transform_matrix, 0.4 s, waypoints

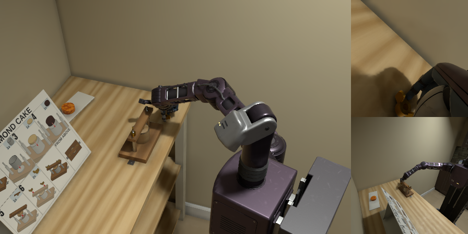R 590 -433 873, 0 0 -100, 24 -97 0, 18, tips 13 18 105, 12 61 105, 5 37 62, -8 34 55, -18 33 50. Base. Camera -156 637 2042, 41 -62 -67, -84 -54 -1
matrix: 0.971 0.240 -0.001 0.590 0.240 -0.971 0.002 -0.433 0.000 -0.002 -1.000 0.873; gripper: 0.018; thumb: 0.013 0.018 0.105; index: 0.012 0.061 0.105; middle: 0.005 0.037 0.062; ring: -0.008 0.034 0.055; little: -0.018 0.033 0.050
base: 0.000 0.000 0.000

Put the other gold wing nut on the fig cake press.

matrix: 0.971 0.240 -0.001 0.590 0.240 -0.971 0.002 -0.434 0.000 -0.002 -1.000 0.874; gripper: 0.011; thumb: 0.012 0.023 0.105; index: 0.012 0.056 0.105; little: -0.017 0.033 0.049
base: 0.000 0.000 -0.001
